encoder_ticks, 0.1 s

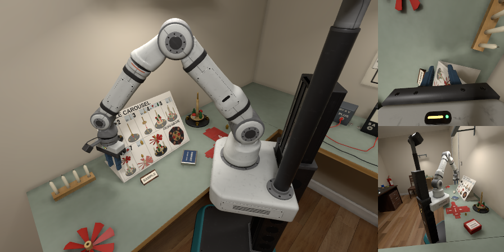R joints -14 34 106 6 39 -65, 569 139 121, 1 7 -100, 96 -28 -1, 34. Torso joints 519. Base. Camera 156 649 725, 15 -80 -58, -98 -18 -1
1892,2431,3255,2116,2489,1310,34,519,0,0,2048

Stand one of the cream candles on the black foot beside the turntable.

1858,2512,3096,2084,2573,1355,34,519,0,0,2048
